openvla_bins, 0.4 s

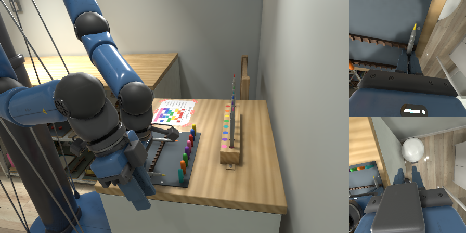R -58 153 484, 41 83 37, -22 49 -84, 24. L -95 151 682, -4 86 51, -22 49 -85, 10. Base. Camera 1273, -9 -87 -48

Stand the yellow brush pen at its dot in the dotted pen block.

128 128 128 128 128 128 66 129 92 111 125 140 100 0 128 128 128
